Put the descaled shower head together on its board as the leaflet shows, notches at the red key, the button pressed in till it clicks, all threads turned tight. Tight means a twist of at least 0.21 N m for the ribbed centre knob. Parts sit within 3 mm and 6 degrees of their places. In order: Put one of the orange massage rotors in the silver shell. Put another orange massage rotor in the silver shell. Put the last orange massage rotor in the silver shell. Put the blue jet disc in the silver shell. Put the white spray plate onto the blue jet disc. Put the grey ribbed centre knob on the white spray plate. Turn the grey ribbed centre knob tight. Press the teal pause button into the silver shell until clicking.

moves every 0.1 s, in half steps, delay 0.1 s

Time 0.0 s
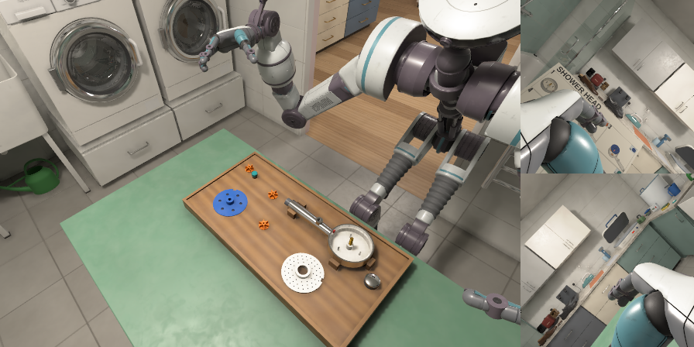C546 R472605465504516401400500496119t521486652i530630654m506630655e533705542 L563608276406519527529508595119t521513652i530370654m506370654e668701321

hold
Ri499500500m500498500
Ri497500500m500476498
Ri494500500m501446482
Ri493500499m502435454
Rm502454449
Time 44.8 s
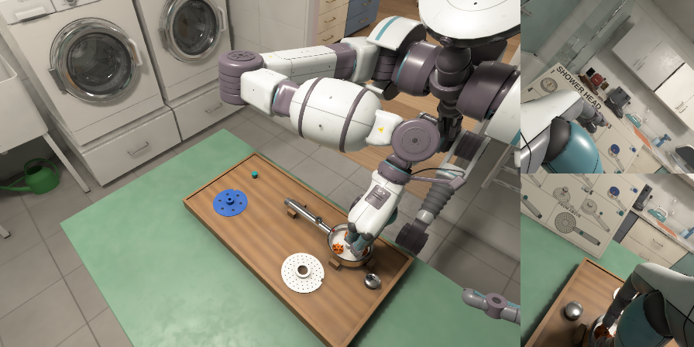C546 R549656342499600499422499437006t522540652i524576654m509556578e483602434 L563608276406519527529508595119t521513652i530370654m506370654e669701322

hold
hold
R498502501
R497504503
R496508505
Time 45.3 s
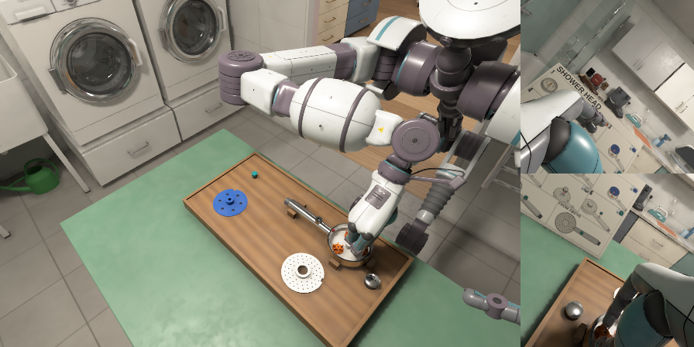C546 R549657342499600499422498437006t522540652i524576654m509556578e483602434 L563608276406519527529508595119t521513652i530370654m506370654e669701322

R499510504
R499512502
R500512500
R500512500
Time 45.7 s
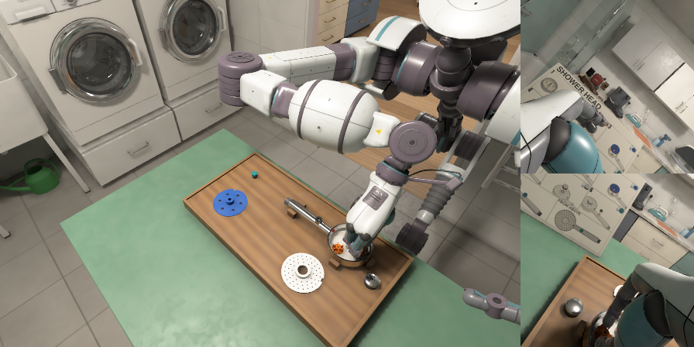C546 R549659342499600499422499437006t522540652i524576654m509556578e483604435 L563608276406519527529508595119t521513652i530370654m506370654e669701322

R500512500
R500512500
R500512500
R500508500
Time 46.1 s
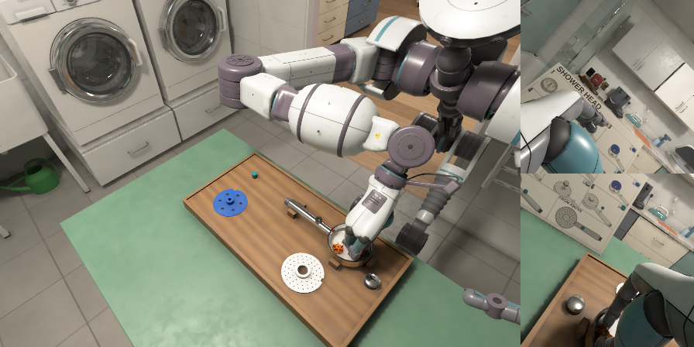C546 R548661342499600499422498437006t522540652i524576654m509556578e483605435 L563608276406519527529508595119t521513652i530370654m506370654e669701322

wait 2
Rt500501500i500498500
Rt500499500i500499500
Ri500501500
Rt500499500
Rt500499500i500501500
R501500498t500498500i499502500
R501486498t500497500e502482501
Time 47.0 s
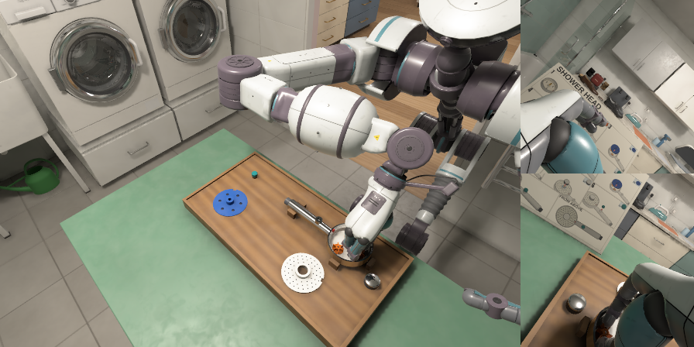C546 R548662342499600499422498437007t521539652i524577654m509556579e483606435 L563608276406519527529508595119t521513652i530370654m506370654e669701322

R500468500i500503500
R502448501t501497500m500500501
R500442500t501498501i500502501m500499507
R500448500t500498501i499502501m500500507
